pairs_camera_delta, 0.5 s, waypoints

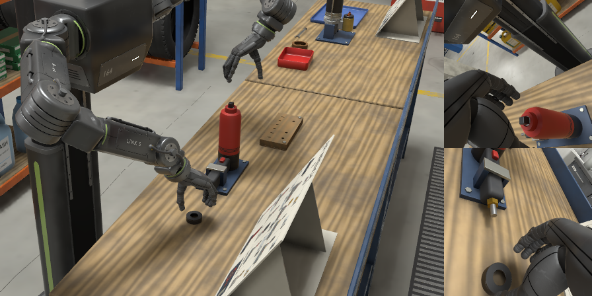R -68 134 1539, -4 88 48, 86 -22 47, 52, tips 12 7 105, 17 72 105, 3 72 105, -10 72 102, -23 74 92. L 61 -191 1689, 6 95 31, 99 -8 6, 72, tips 13 3 105, 18 -82 105, 4 -82 105, -10 -82 102, -24 -81 89. Base. Camera 920, 4 -87 -49

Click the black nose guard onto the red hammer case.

R: position x=+0 y=+0 z=+0 grip=+1 thumb thumb_x=+0 thumb_y=+1 thumb_z=+0 index index_x=+0 index_y=+0 index_z=+0 middle middle_x=+0 middle_y=+0 middle_z=+0 ring ring_x=+0 ring_y=+0 ring_z=+0 | L: position x=+14 y=-13 z=+13 rotation rx=-0.4 ry=-23.8 rz=-6.0 grip=+1 thumb thumb_x=+0 thumb_y=+1 thumb_z=+0 index index_x=+0 index_y=+0 index_z=+0 middle middle_x=+0 middle_y=+0 middle_z=+0 ring ring_x=+0 ring_y=+0 ring_z=+0 little little_x=+0 little_y=-1 little_z=+0 | base forward=+0 left=+0 turn_left=+0.0
